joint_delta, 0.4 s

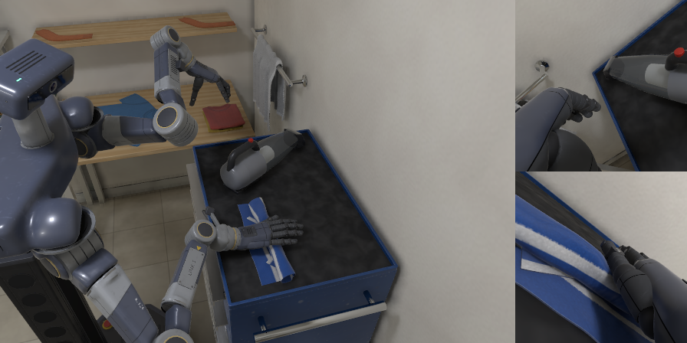R joints 48 59 -100 111 -4 -67 76, 548 -112 931, 48 3 -88, 88 3 48, 28, tips 55 105 73, 26 143 97, 4 153 102, -18 145 97, -39 123 86. L joints -25 108 60 98 -76 -107 -70, 461 333 1178, 0 0 -100, -100 1 0, 96, tips 15 12 123, 21 -106 124, 4 -106 125, -13 -107 122, -28 -104 102. Torso joints 564. Base. Camera 324 -809 1826, 20 74 -64, 97 -25 0

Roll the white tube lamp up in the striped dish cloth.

R578462394616417429518501t500499502i501500500m500500500r500500500l499501498 L500500500499500501501500 B500500500
